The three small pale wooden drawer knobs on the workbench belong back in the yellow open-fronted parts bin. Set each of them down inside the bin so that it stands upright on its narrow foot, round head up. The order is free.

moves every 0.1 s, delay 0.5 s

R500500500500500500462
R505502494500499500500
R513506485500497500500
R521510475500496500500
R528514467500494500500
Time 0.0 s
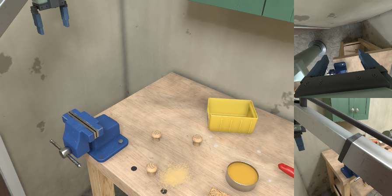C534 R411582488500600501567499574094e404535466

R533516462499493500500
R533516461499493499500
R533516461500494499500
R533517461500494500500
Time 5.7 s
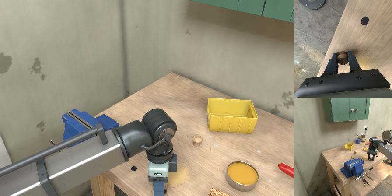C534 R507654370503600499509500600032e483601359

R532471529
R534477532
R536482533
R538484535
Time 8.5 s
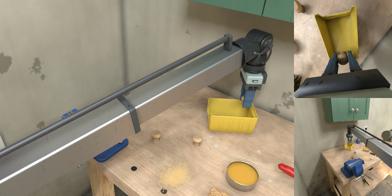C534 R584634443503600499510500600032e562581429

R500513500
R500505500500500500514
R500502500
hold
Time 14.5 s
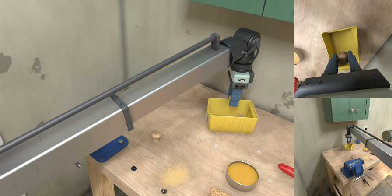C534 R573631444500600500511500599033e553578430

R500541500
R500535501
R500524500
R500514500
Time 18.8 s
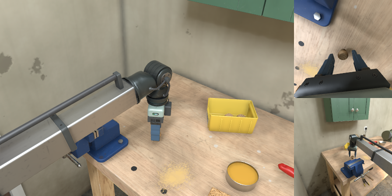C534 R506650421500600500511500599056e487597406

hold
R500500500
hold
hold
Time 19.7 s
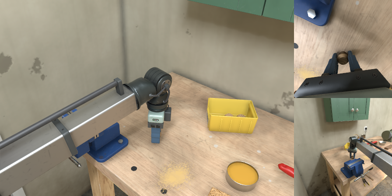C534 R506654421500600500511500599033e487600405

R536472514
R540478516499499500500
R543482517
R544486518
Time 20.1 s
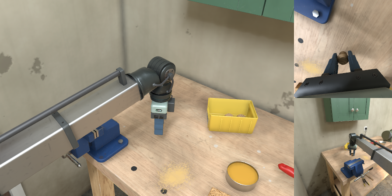C534 R511641424500600500511500599033e492588408

R546489518
R544494518
R545497518
R545501518
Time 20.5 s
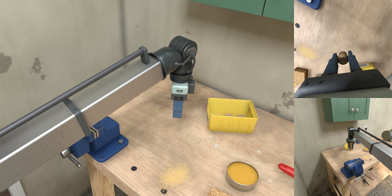C534 R525631430499600500510500600033e504580413

R543505517
R533510513
R519512508501499499500
R509508504
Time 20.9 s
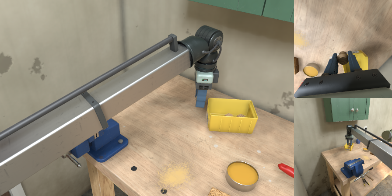C534 R547627439499600499510501600033e528575424

R503503501
hold
hold
R500511500
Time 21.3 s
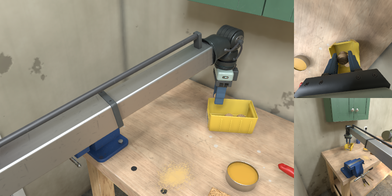C534 R561630444499600500510500600033e541577430

R500525500
R500537500
R500540500500501500500
R500535500
R500524500
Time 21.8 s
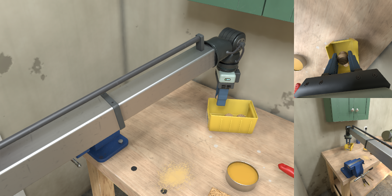C534 R562632445500600500509500600033e542580430

R500513500
R500506500500500500513
hold
hold
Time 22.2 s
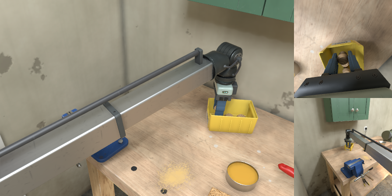C534 R562648445500600500510500600033e542595430

hold
hold
hold
hold
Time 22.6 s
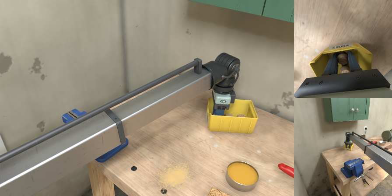C534 R562653445500600500510500600033e542598430

hold
R500490500
R500479500
R500467500
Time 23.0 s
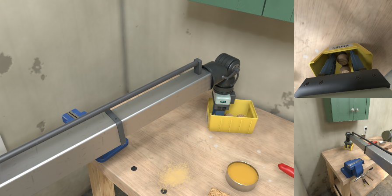C534 R562653445500600500510500600046e542598430

R499460499
R493455495
R486460490500500500540
R475468482500500500540
R466480476500500500540
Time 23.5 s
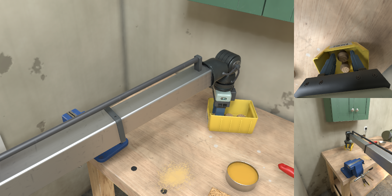C534 R562648445500600500510500600046e542594430

R461487473500500500540
R463493474500500500540
R470495479500500500540
R478497484499500501533
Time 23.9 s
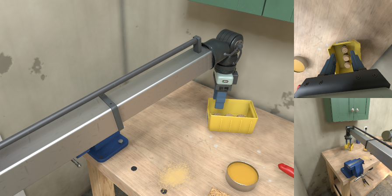C534 R558629442500600500510500600046e536575426

R489499492
R497500498
hold
hold
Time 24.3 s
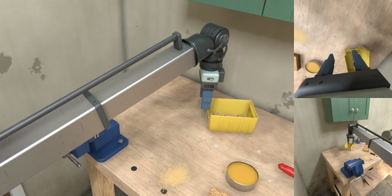C534 R542623430500600501510499600065e521572415

hold
hold
hold
hold
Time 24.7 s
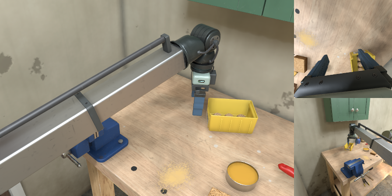C534 R538623427500600500510500600094e519571413

hold
hold
hold
hold
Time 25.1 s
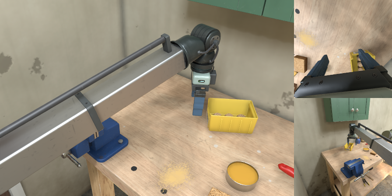C534 R538623427500600500510500600094e519572413

hold
hold
hold
hold
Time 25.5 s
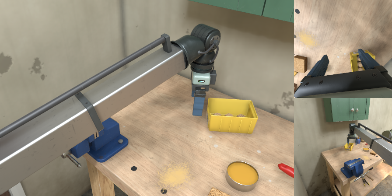C534 R538623427500600500510500600094e519572413

done
